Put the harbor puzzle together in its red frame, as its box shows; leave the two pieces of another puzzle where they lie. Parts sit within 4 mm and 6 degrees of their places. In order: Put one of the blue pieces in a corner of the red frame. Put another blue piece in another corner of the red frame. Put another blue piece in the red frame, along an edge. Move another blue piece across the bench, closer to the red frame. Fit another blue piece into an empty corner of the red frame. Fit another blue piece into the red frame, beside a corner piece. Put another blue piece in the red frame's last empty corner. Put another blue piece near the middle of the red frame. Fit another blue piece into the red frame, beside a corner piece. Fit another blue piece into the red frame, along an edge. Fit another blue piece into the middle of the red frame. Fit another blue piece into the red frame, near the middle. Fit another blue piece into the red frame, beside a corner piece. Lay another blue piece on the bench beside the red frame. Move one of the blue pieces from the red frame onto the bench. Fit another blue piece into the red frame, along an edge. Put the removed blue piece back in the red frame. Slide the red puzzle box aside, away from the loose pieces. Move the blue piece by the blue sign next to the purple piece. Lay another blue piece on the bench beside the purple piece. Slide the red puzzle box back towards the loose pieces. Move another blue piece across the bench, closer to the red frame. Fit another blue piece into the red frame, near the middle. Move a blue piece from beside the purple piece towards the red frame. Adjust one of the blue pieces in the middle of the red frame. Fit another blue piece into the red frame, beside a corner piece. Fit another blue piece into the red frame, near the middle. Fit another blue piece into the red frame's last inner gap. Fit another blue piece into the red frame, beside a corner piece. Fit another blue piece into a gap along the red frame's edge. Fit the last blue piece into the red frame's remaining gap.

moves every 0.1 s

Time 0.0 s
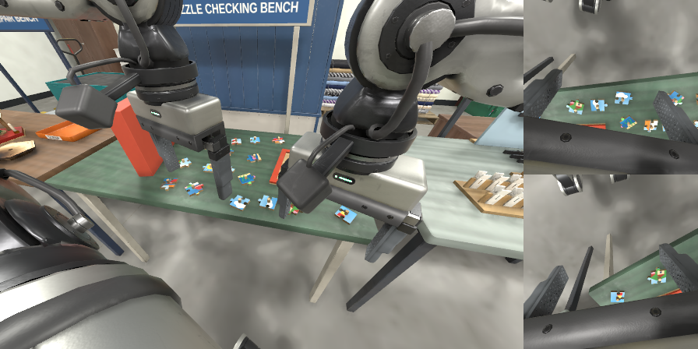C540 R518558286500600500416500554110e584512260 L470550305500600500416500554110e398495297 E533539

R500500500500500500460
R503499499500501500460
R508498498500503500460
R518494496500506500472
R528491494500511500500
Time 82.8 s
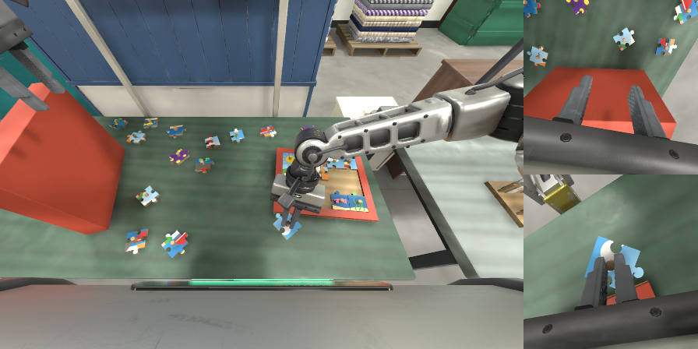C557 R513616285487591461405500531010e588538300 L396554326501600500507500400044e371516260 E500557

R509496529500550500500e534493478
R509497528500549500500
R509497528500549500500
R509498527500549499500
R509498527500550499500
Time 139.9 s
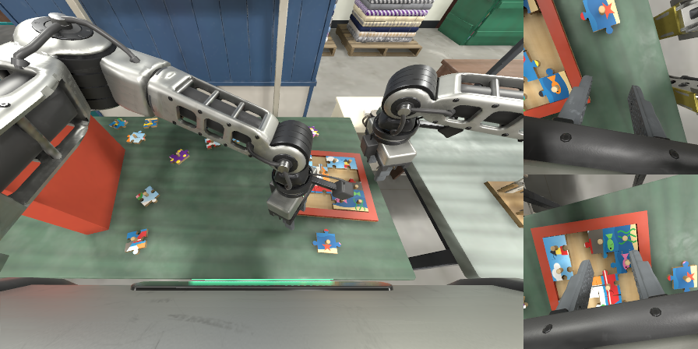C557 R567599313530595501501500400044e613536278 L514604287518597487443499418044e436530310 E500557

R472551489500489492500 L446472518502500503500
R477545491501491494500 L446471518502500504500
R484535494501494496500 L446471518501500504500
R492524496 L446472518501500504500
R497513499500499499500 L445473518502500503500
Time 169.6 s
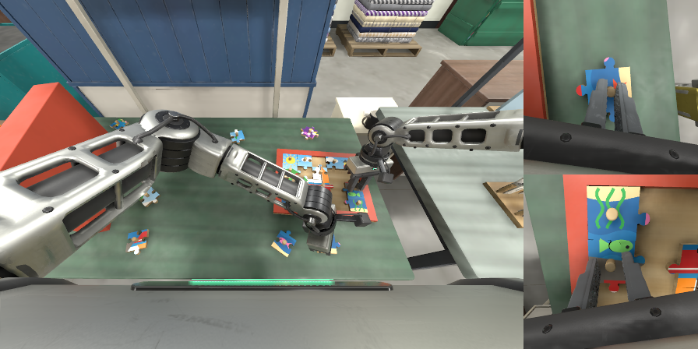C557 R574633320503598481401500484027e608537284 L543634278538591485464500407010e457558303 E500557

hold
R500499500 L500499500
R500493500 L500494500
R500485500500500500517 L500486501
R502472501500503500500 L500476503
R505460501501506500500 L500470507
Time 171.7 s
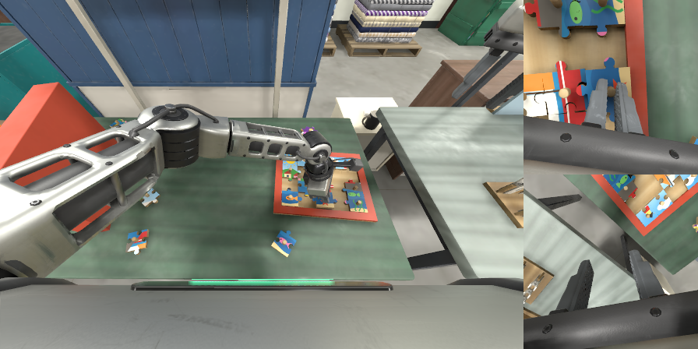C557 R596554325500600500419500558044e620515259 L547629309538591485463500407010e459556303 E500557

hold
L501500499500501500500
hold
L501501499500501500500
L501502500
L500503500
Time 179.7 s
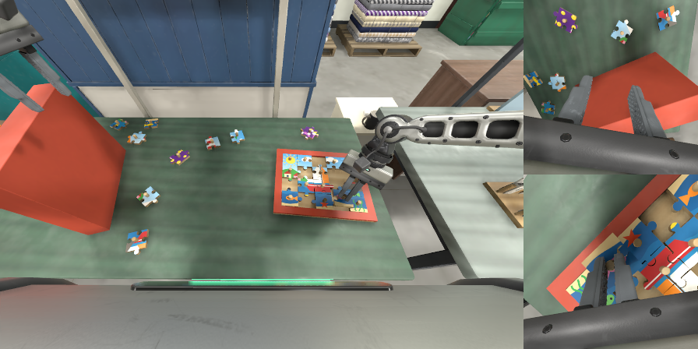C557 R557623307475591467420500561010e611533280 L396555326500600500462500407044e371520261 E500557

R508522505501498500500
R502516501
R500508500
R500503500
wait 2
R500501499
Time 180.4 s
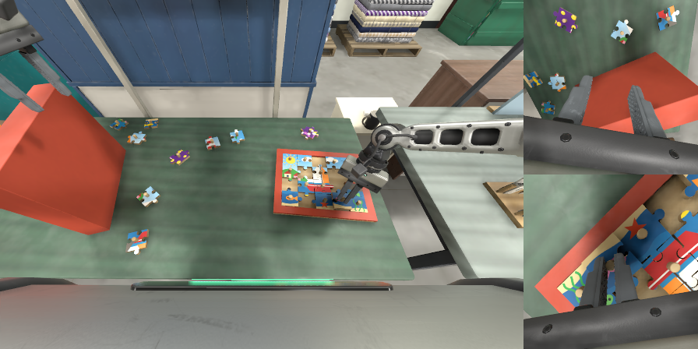C557 R559629308476591467420500560010e610536281 L396555326500600500462500407044e371520262 E500557

R501501499500499500500
R502502499
R501502500
R500503500
R500504500
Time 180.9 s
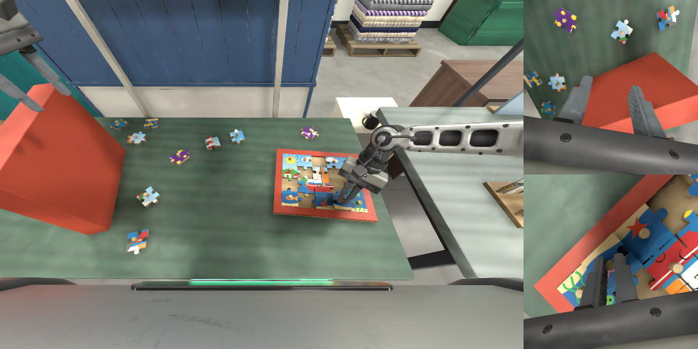C557 R559630308476591467419500559010e610537281 L396555326500600500462500407044e371520262 E500557

R500505500
R500505500
R500507499
R499508499
R499507498
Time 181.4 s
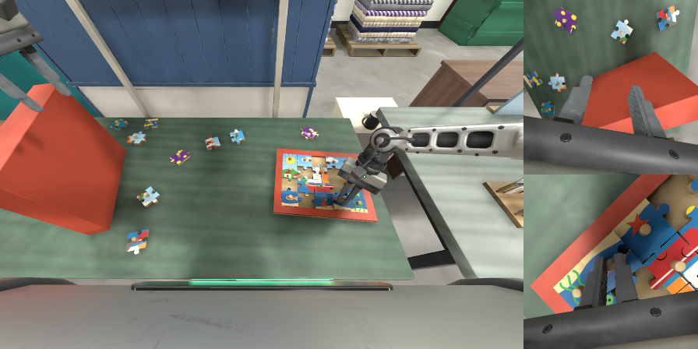C557 R560631308476591468419500559010e610538282 L396555326500600500462500407044e371520262 E500557

hold
hold
R499500498
R499495498
R499491498
R499490498
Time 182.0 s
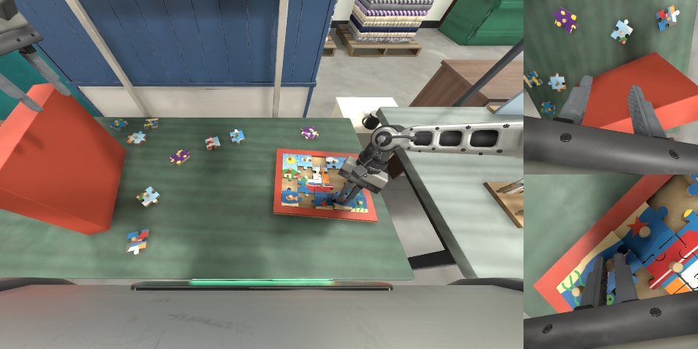C557 R559629308476591467419500559010e610537281 L396555326500600500462500407044e371520261 E500557

R500494499
R500497500
hold
hold
hold
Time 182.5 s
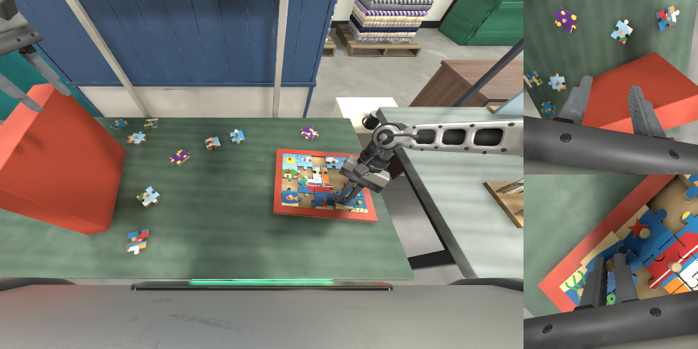C557 R559628307476591467419500559010e611536280 L396555326500600500462500407044e371520262 E500557

R500503501507500495500
R500505501512500491500
R499503500510500493500e503499496
hold
hold
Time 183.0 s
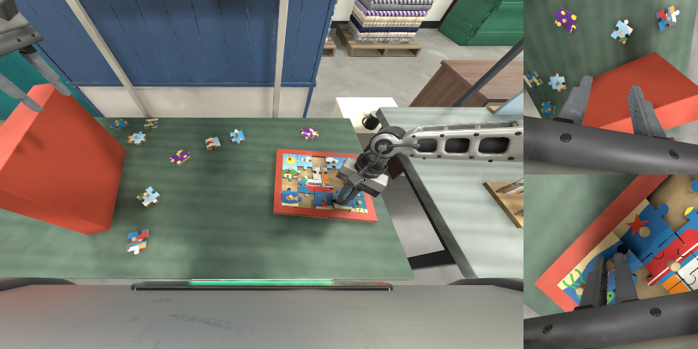C557 R559629308484596479419500559010e612535279 L396555326500600500462500407044e371520262 E500557

hold
R501502500
R501504500
R501505500
R500504500
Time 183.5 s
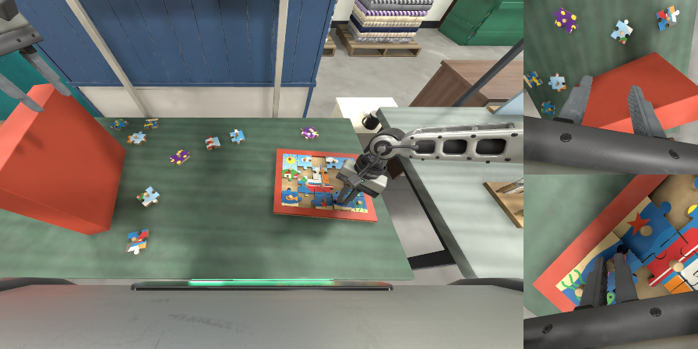C557 R559631308484596479419500559010e611536279 L396555326500600500462500407044e371520261 E500557

R500504500
R500505500
R500506500
R500505500
R500503500
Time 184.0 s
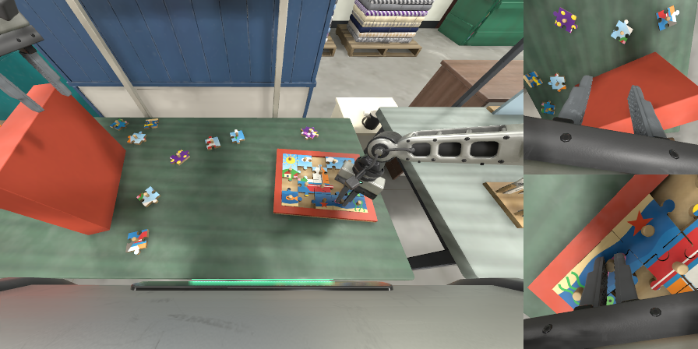C557 R559633308484596479419500559010e611537280 L396555326500600500462500407044e371520262 E500557

hold
hold
R500502500500500500517
hold
hold
hold
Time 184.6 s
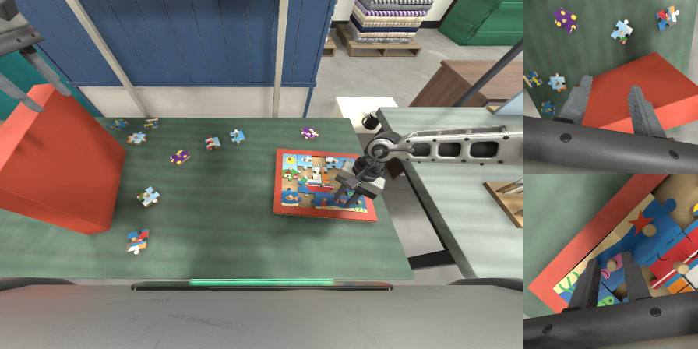C557 R560633308484597479419500559027e611537280 L396555326500600500462500407044e371520262 E500557

R500500500
R500496500
R500488500500500500517
R501475501
R505463502501500499500
R511453506502500498500
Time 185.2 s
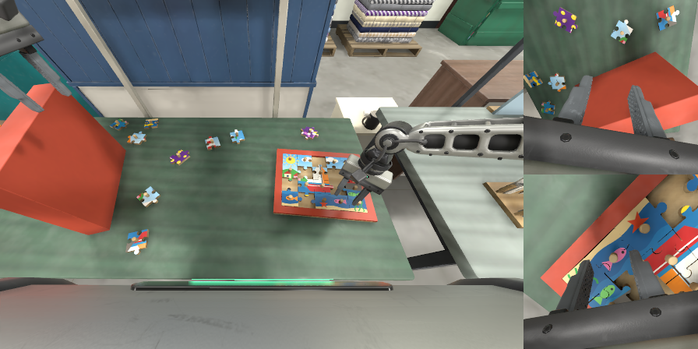C557 R560626308485597479419500559044e613533277 L396555326500600500462500407044e371520261 E500557

R518447509503500497500
R524446511504500497500e513480476
R527446512505500496500e511483477
R528446513505500496500e508486480
R529446514505500496500
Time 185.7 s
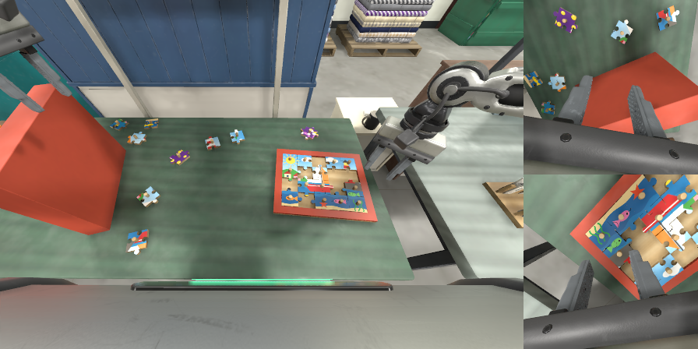C557 R571598313490599487419500559044e620524265 L396555326500600500462500407044e371520262 E500557

R530447515505500496500
R530448515505500496500
R530448515505500496500
R530450514505500496500
R527456513504500497500
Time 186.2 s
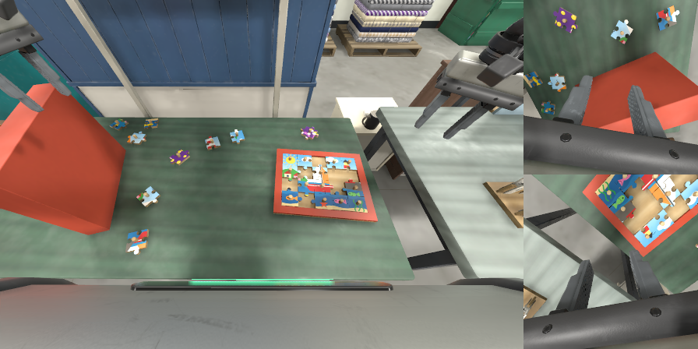C557 R589567322497600498420499559044e622520259 L396555326500600500462500407044e371520262 E500557

R523464511502500498500e498488500
R515476507501500498500
R509485504
R504493502
hold
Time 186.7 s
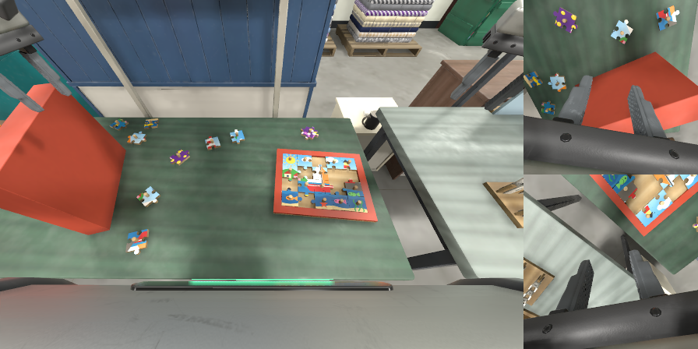C557 R596555325500600500419500559044e621516259 L396555326500600500462500407044e371520262 E500557

hold
B499500501
B494500505
L500500500 B484500512
B472499521
R499499498 L499499497 B461499529
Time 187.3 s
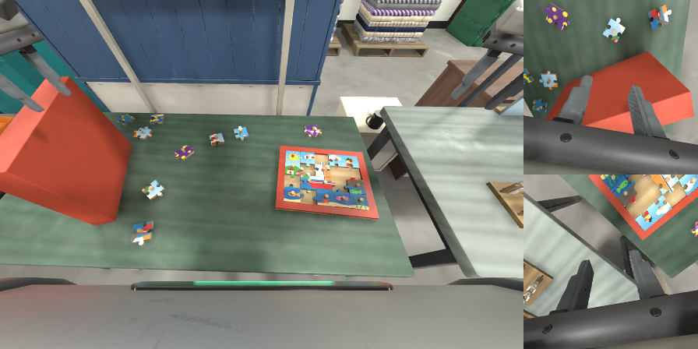C557 R596555325500600499420500559044e621516259 L396555326500600499462499407044e371520261 E500557

B451499536
B443498542
B438497546
B434497549
R500500500 B433497551
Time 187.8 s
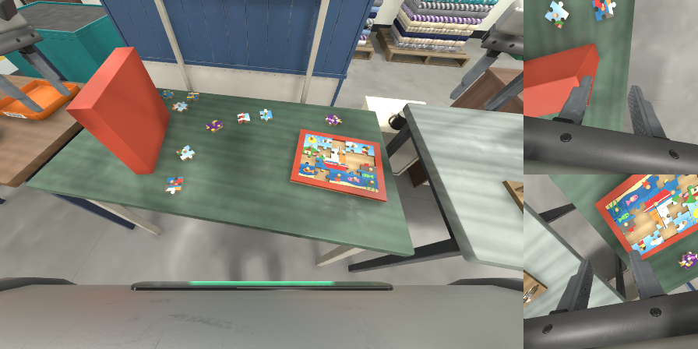C557 R596555325500600500420500559044e621516259 L396555326500600500462500407044e371520261 E500557

B434497550
R500500501 B436497548
B441497544
B448498540
L500500501500500500500 B457499533
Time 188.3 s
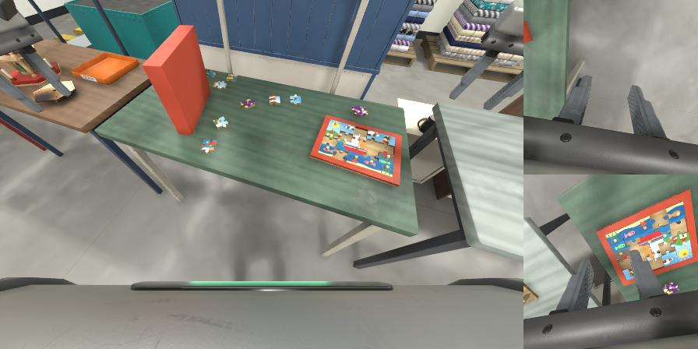C557 R596555325500600500420500559044e620516259 L396555326500600500462500407044e371520257 E500557

R501501501 B466499526
B477499517
R502501500 L502500502 B489500508
B499500506
B506500512
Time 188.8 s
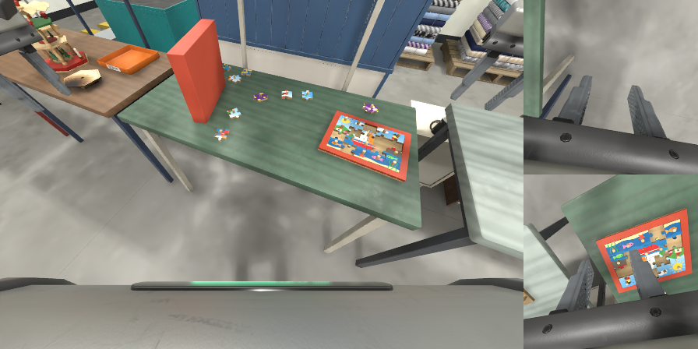C557 R596555325500600500420500559044e621516259 L396554326500600500462500408044e371520262 E500557

B510500524
R499499501 L499501499 B513501537
R498499501 B516501548
R498500501 L498501500 B520501557
L499500500 B523501565
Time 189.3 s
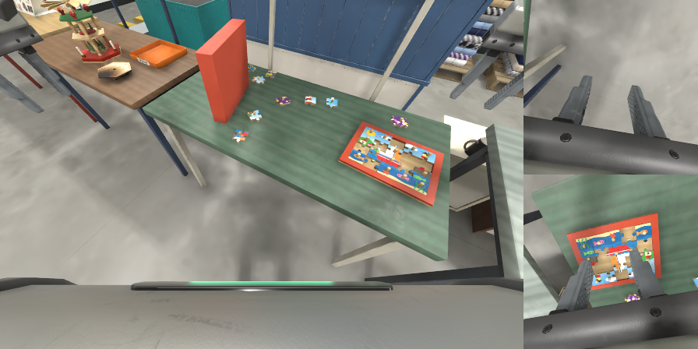C557 R596555325500600500420500559044e621516260 L396555326500600500462500407044e371520261 E500557

B526502571
R499500501500499500500 B527502576
B528502579
B529502580
B529502579
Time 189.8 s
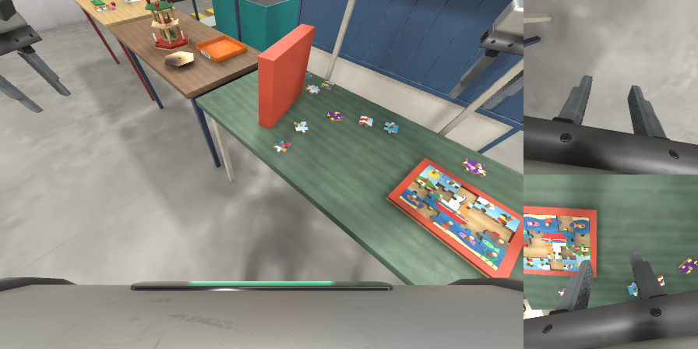C557 R596555326500600500419500559044e619516265 L396555325500600500462500407044e370520259 E500557

B527502576
B525502571
B523502565
B521501557
R501500499 B517501548
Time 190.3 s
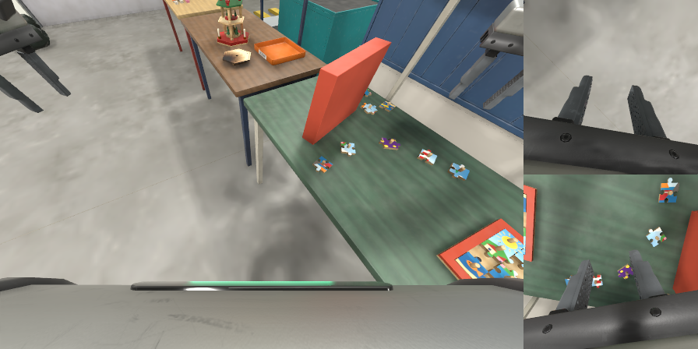C557 R596555325500600500419500559044e620516260 L396555325500600500462500407044e371520261 E500557

B513500537
B509500525
L501500500 B505500513
R501500499500501500500 L502500501 B504500504
B510500499
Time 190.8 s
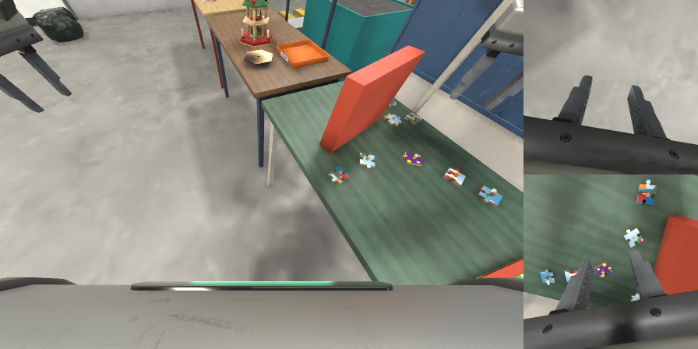C557 R596555325500600500419500559044e621516260 L396555326500600500462500407044e371520261 E500557

B521500498
B534500497
B544500496
B552500495
B559500495
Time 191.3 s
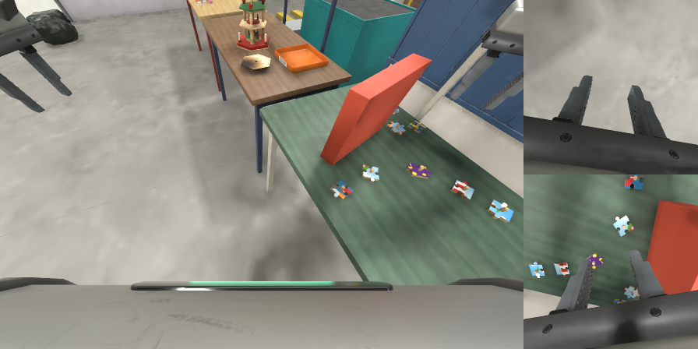C557 R596555325500600500420500559044e621516260 L396555326500600500462500407044e371520262 E500557

B564500495
B567499494
B568499494
B567500494
B563500494
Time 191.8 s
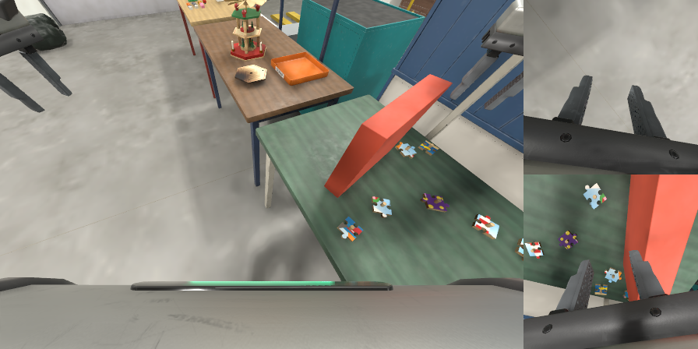C557 R596555325500600500420500559044e620516263 L396555326500600500462500407044e371520265 E500557

B558500495
B551500496
L500499499 B543500496
B533499497
B522499498
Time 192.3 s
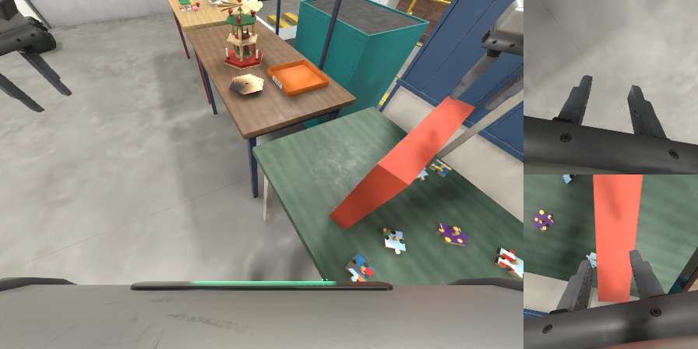C557 R596555325500600499420500559044e621516260 L396555326500600500462500407044e371520263 E500557

B511500499
hold
hold
hold
hold
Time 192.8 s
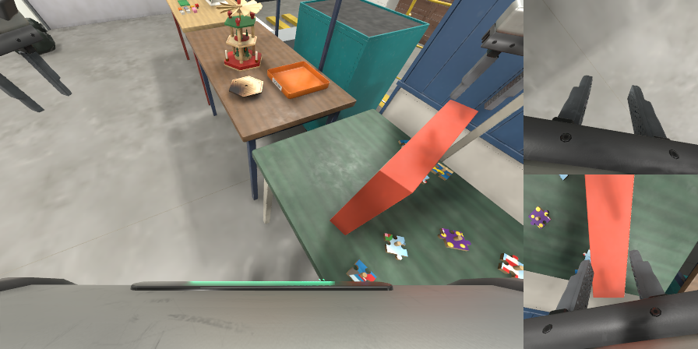C557 R596555325500600500420500559044e621516260 L396555326500600500462500407044e371520262 E500557

hold
hold
hold
E488499
E462495
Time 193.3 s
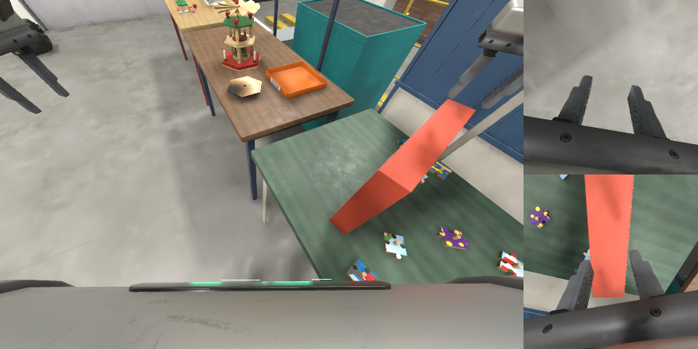C557 R595555326500600500419500559044e620516260 L396555325500600500463500407044e371520260 E500557

E428490
E399485
E383482
E386482
E407486
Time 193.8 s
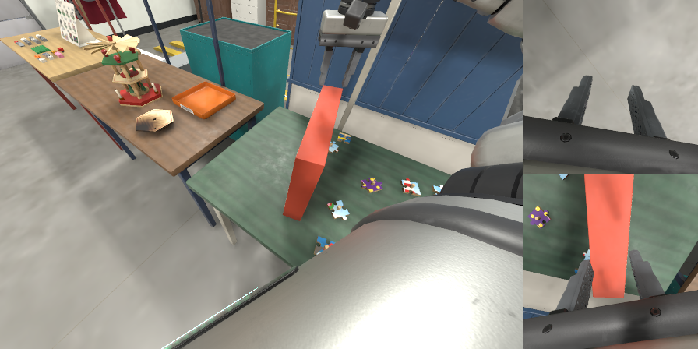C553 R533556363500600500400500508044e588517320 L362556259500600500516500401044e375522191 E468552

E442491
hold
hold
hold
hold
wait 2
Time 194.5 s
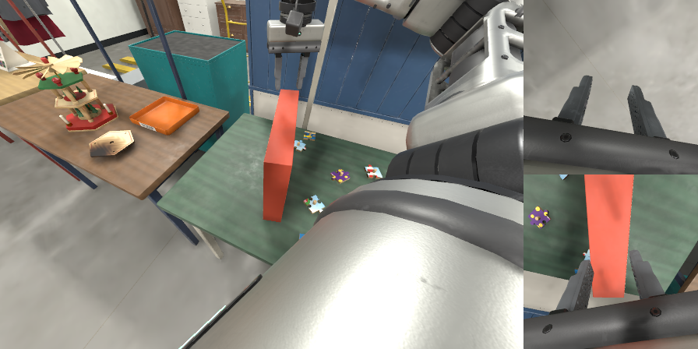C551 R513557367500600500400500494044e574518332 L360556239500600500530500405044e382522173 E460551

R499503494500503500540
R498506486500506500540
R497510476500513500540
R496512470500518500511
R497511473500515500500
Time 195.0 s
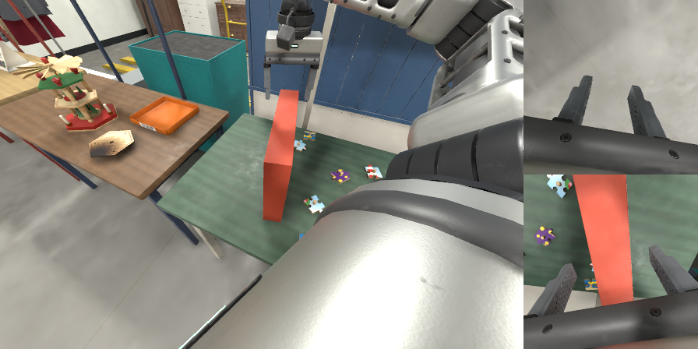C551 R512560358500600500401500511088e577520331 L360556239500600500530500405044e382522173 E460551

R498508481500507500500
R499504491
hold
hold
R500504500
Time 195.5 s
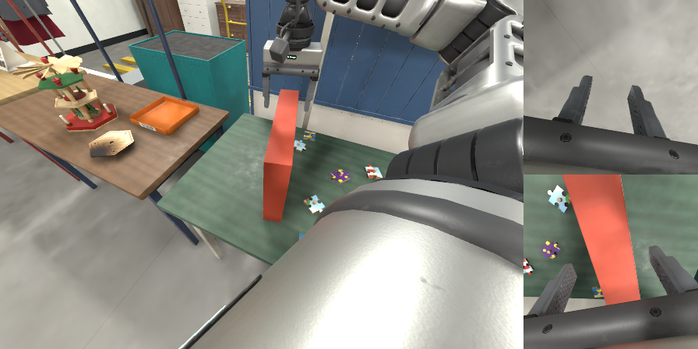C551 R512563353500600500402500517088e579521330 L360556239500600500530500405044e382522173 E460551

R500510500500501501500
R500518500
R500525500
R500532500
R500535500
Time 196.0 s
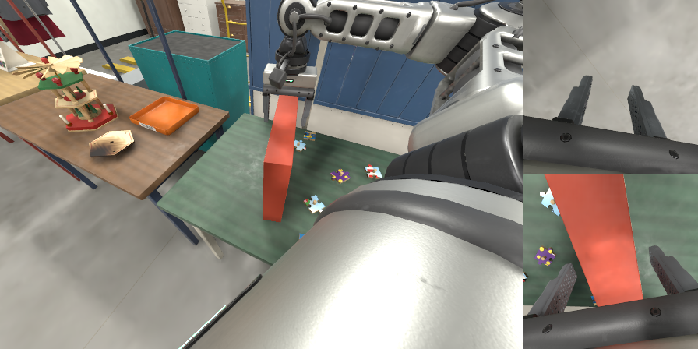C551 R512573353500600500402500518088e580524330 L360556239500600500530500405044e382522173 E460551

R500534500
R500529500500500500497
R500521500
R500512500500500500497
R499505500
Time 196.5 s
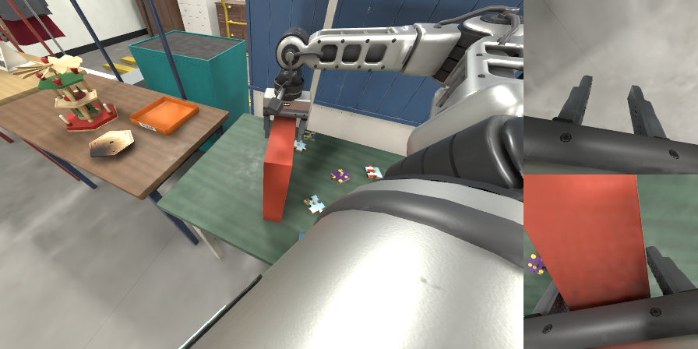C551 R512587353500600500402500518081e580527330 L360556239500600500530500405044e382522173 E460551

R500502500500500500497
hold
R500500500500500500497
hold
R500499500500500500497
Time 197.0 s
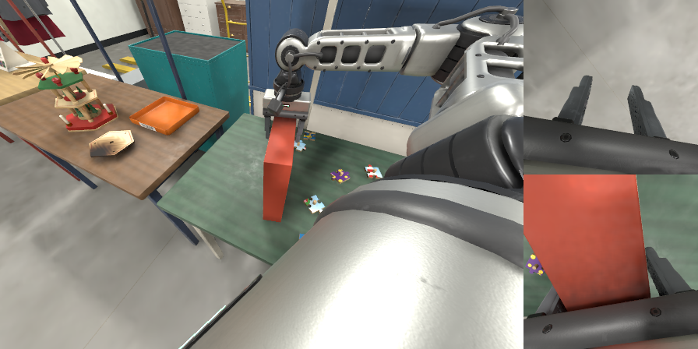C551 R511587353500600500402500518075e580527330 L360556239500600500530500405044e382522173 E460551

hold
R500500500500500500497
hold
R500500500500500500497
hold
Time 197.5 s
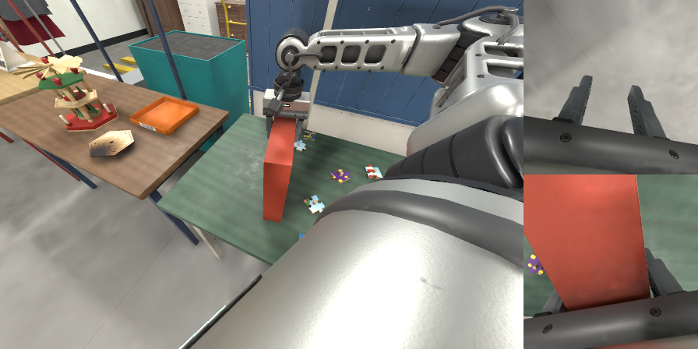C551 R512587353500600500402500518066e580527330 L360556239500600500530500405044e382522173 E460551

R500500500500500500497
hold
R500500500500500500497
hold
R500500500500500500497
hold
R500499500500500500497
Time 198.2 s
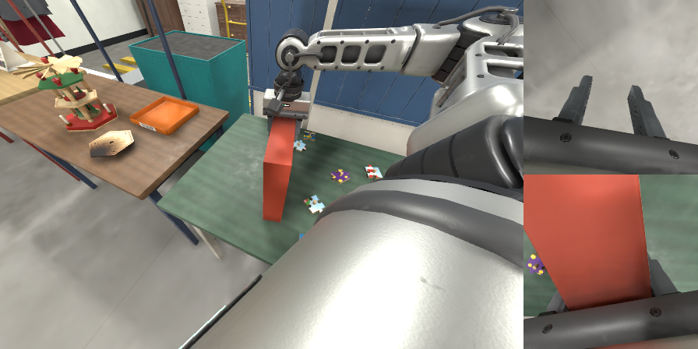C551 R512587353500600500402500518060e580527330 L360556239500600500530500405044e382522173 E460551

R500497500
R500494500
R500492500
R500492500
R500495500500500500497
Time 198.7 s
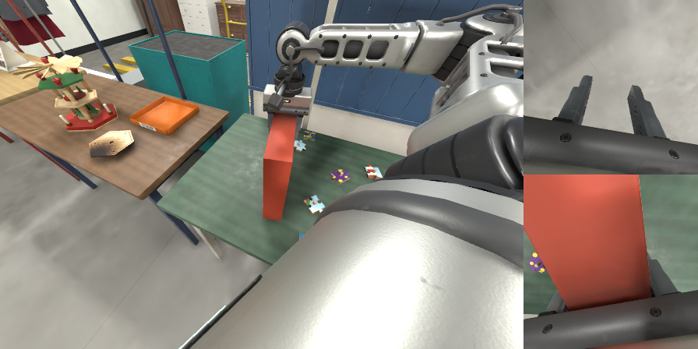C551 R512584353500600500402500518060e580526330 L360556239500600500530500405044e382522173 E460551

R500498500
hold
hold
R497499499500502500500e498495501
R493499497500506500500
R487499495501513500500
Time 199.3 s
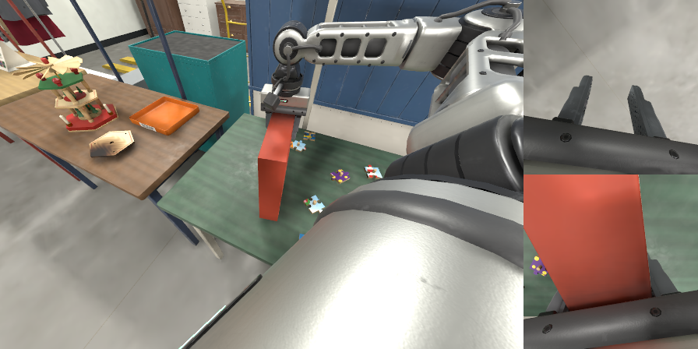C551 R510584352500600500402500522060e579525330 L360557239500600500530500405044e382522173 E460551

R483500493500520500500
R482499492500525500500
R483499492500527500500
R483499492500527501500
R483499493500527501500e486493506
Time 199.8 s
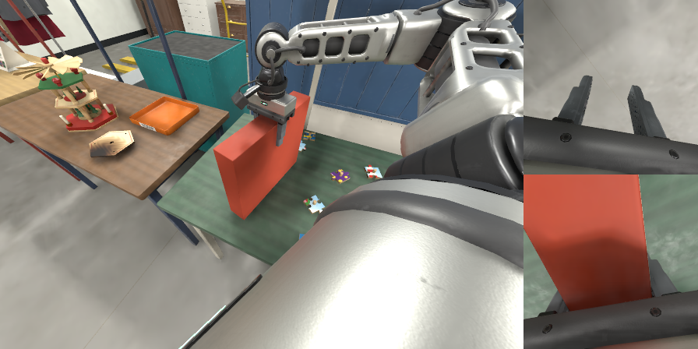C551 R500584348499600500424499566060e572523334 L360557239500600500530500405044e382522173 E460551

R483500493500528500500e486492506
R483499493500528500500e484493506
R482499492500526500500e484494506
R483500492500523500500e483495506
R487502494500516500500e487495504
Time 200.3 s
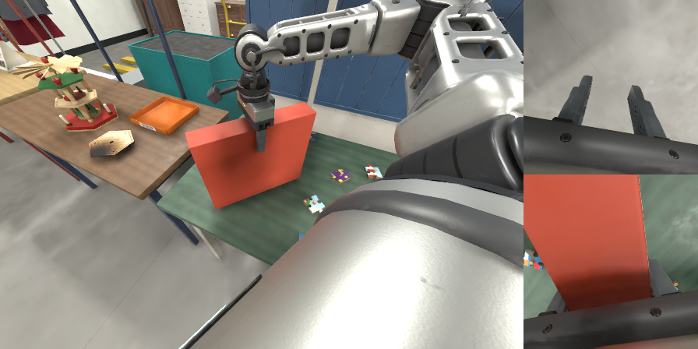C551 R491584344500600500462500592060e563519338 L360556239500600500530500405044e382522173 E460551

R491505496500508500500e491498503
R496506499500503500500
R499506500
R500504500
R500502499500500500528
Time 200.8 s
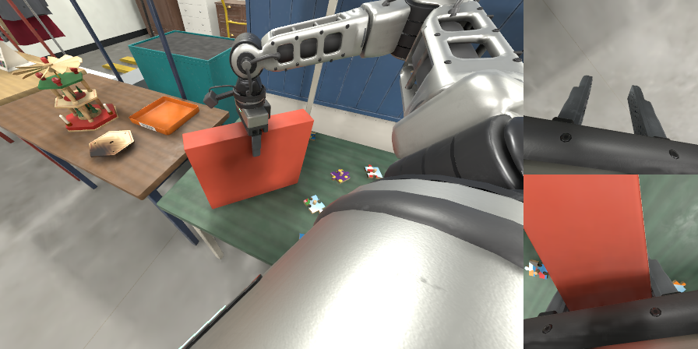C551 R490587343500600500466500594060e561519339 L360556239500600500530500405044e382522173 E460551

hold
hold
hold
R501499500
R500494500
R500486500
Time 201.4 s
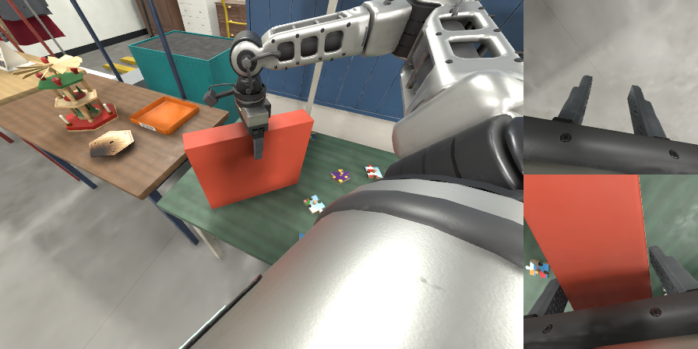C551 R490585343500600500466500594088e561519339 L360556239500600500530500405044e382522173 E460551

R500474500
R501464501
R500459500
R500460500
R500469500
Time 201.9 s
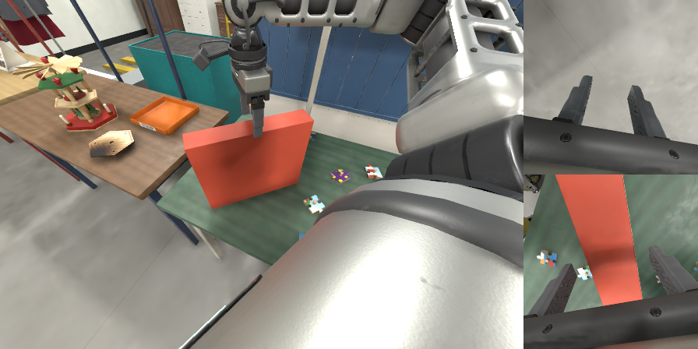C551 R490568343500600500466500594088e562514337 L360556239500600500530500405044e382522173 E460551

R500480500
R500491500e501493498
hold
hold
hold
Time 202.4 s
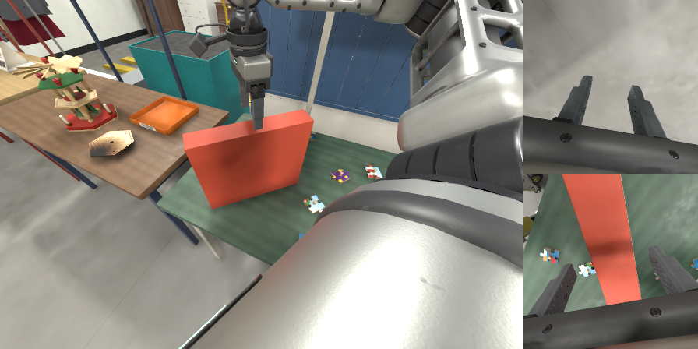C551 R490563343500600500466500594088e562511337 L360556239500600500530500405044e382522173 E460551

R504500505500502501460
R509500511499505501460
R518499522499510502460
R526498532499515504489
R534497541499523506500
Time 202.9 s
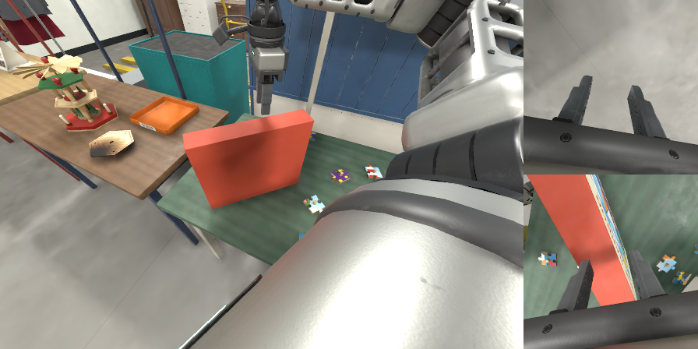C551 R499562354495600499484500599044e569515335 L360556239500600500530500405044e382522173 E460551

R539497547500530507500
R541498549501534508500
R539499547502535508500
R534505542502533508500
R529512536503531507500
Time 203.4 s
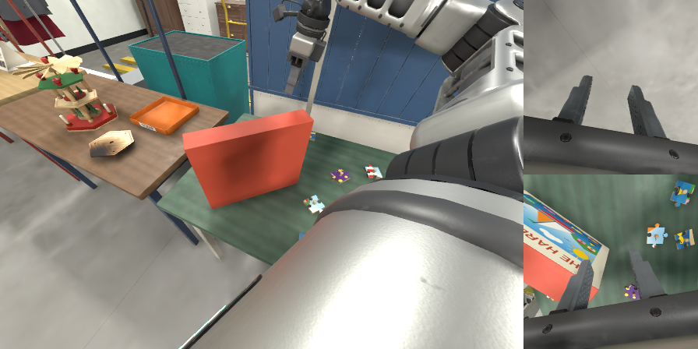C551 R517562376483598506538501592044e581523329 L360556239500600500530500405044e382522173 E460551

R525522532505532506500
R523531529506534506500
R524541529507538506500
R525548531509542506500
R526552532510544505500
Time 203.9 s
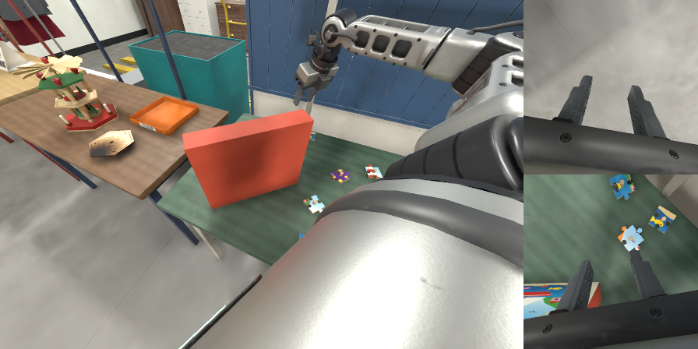C551 R532583395485593533591500541044e588530323 L360556239500600500530500405044e382522173 E460551

R526552531511544503500
R526552531511542501500
R526552532511539500500
R526552532510535499500
R525551530508532498500
